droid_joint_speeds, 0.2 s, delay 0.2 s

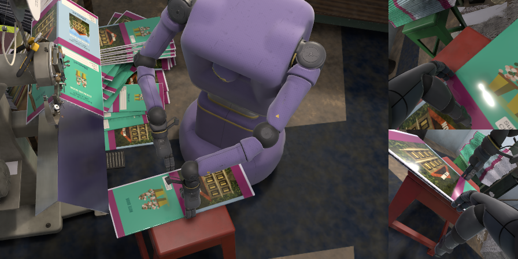R joints 35 27 -44 101 30 -55 1, 527 -105 514, 2 2 -100, 73 69 3, 83, tips 17 -11 104, 26 88 107, 7 88 107. L joints 82 1 -84 45 52 -75 98, 667 58 534, -25 -30 -92, -62 -68 38, 83, tips 17 11 104, 26 -93 106, 7 -93 106. Torso joints 119. Camera 1331 355 2089, -52 -23 -82, -47 88 6

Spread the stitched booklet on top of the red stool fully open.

[-0.22, 0.13, 0.04, -0.07, 0.19, 0.89, -0.24, 0.00, 0.000, 0.000, 0.000, 0.000, 0.006, 0.000, 0.000, 0.000, 0.000, 0.00, 0.00, 0.00, 0.00, 0.00, 0.00, 0.00, 0.12, 0.000, 0.000, 0.000, 0.000, 0.000, 0.000, 0.000, 0.000, 0.000, 0.000]
